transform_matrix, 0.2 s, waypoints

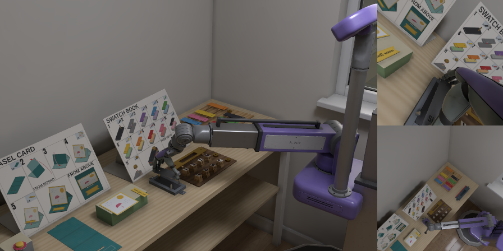R 588 471 68, -10 0 -99, 99 -5 -10, 93, tips 16 -19 118, 21 108 116, 4 112 119, -13 112 116, -28 102 98. Base. Camera -493 1775 1135, 53 -72 -45, -81 -59 0
matrix: 0.053 0.993 -0.101 0.588 0.999 -0.053 0.003 0.471 -0.003 -0.101 -0.995 0.068; gripper: 0.093; thumb: 0.016 -0.019 0.118; index: 0.021 0.108 0.116; middle: 0.004 0.112 0.119; ring: -0.013 0.112 0.116; little: -0.028 0.102 0.098
base: 0.000 0.000 0.000

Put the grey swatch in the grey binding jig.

matrix: 0.053 0.993 -0.101 0.588 0.999 -0.053 0.004 0.470 -0.001 -0.101 -0.995 0.068; thumb: 0.014 -0.015 0.119; index: 0.021 0.107 0.116; middle: 0.004 0.108 0.120; ring: -0.012 0.109 0.117
